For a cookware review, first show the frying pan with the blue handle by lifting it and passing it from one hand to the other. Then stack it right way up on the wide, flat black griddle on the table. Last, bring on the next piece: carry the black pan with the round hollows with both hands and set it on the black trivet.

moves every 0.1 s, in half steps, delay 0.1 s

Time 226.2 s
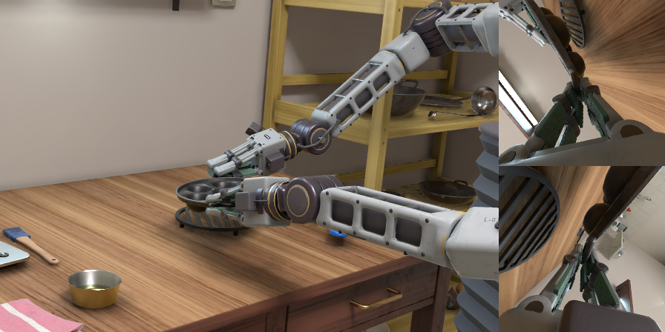C513 R493594649416528453490408463009e616514704 L497596587438530573508594468008e601567474

R490500586 L495498585496504508500e479498584
R492502584501508494500 L495500582e483494586
R494510575 L498510572e482486579
R494518565504508495500 L499518564e484482571
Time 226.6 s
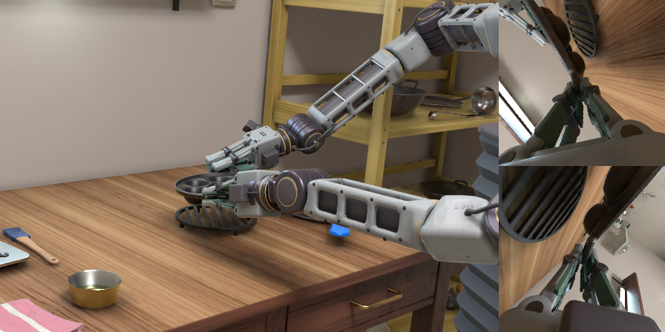C513 R492596667416528453490408463009e616514705 L495598605439530573508594468008e598567491

R493526550 L499526551e484480565
R494528542 L500528540e488480560
R495524526 L502524526e491482547
R498522517 L505520516496502508500e492484536
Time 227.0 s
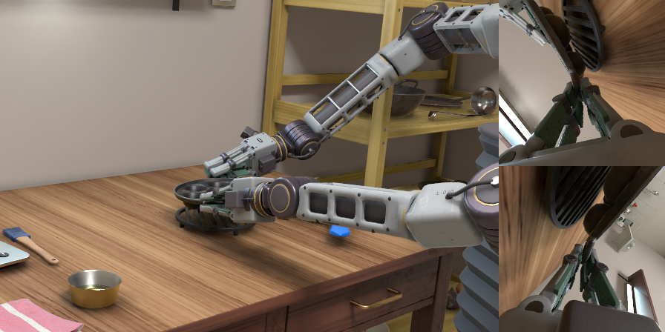C513 R490604678416528454490408462009e612517703 L493606616439530573508594468008e595563502

R499518506501508494500 L505518506e494488528
R498512501 L506514501
R497506500 L504508499
R497506500 L507506500
